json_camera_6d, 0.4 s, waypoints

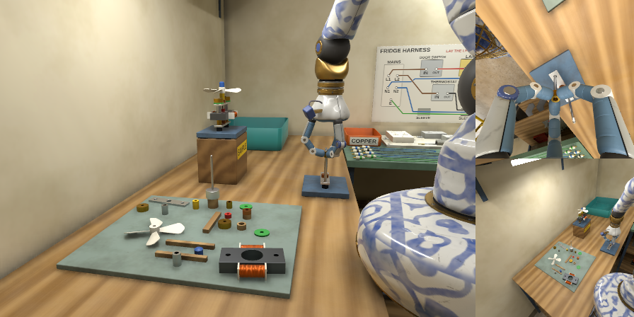R 215 -4 830, 1 97 24, -29 -23 93, 8, tips 0 -11 131, 11 6 132, -10 6 132. Base. Camera 290, -1 -97 -24
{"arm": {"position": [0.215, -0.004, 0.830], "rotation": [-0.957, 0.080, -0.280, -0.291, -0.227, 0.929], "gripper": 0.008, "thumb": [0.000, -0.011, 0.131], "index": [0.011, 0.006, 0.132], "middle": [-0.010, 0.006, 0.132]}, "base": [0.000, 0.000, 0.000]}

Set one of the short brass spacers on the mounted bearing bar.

{"arm": {"position": [0.214, -0.001, 0.831], "rotation": [-0.957, 0.080, -0.280, -0.291, -0.228, 0.929], "gripper": 0.000, "thumb": [0.000, -0.005, 0.127], "index": [0.001, 0.001, 0.125], "middle": [-0.001, 0.001, 0.126]}, "base": [0.000, 0.000, 0.000]}
